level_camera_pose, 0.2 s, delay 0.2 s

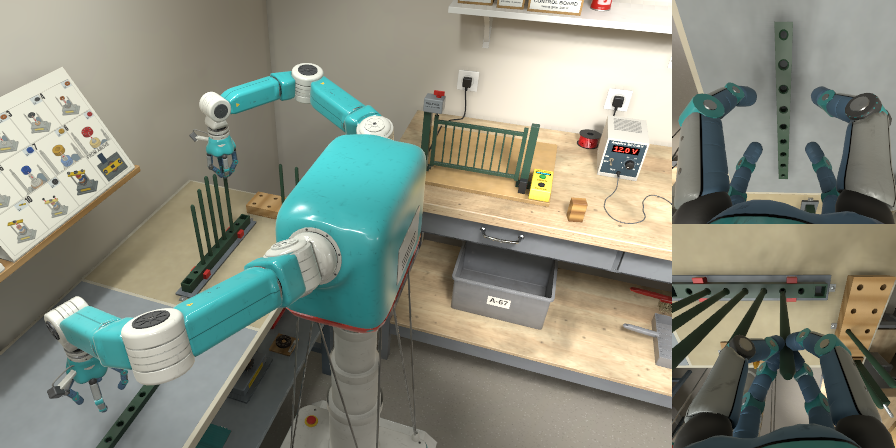R -341 878 1458, -1 100 0, 91 0 41, 5, tips 0 -9 122, 12 0 122, 0 10 123, -7 0 122. L -503 983 753, 1 100 0, -90 1 -44, 68, tips 0 41 123, 41 0 123, 0 -41 123, -41 0 123. Base. Camera 1132, -1 59 81, 100 1 0
R415719614499600500591500541005t500500500i500500500m500500500r500500500 L374746438501600500410501456068t500500500i500500500m500500500r500500500 B500500500

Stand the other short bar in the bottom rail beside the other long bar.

R414721615499600500591500541000t501516490i476500484m502475482r522500485 Lt500500499
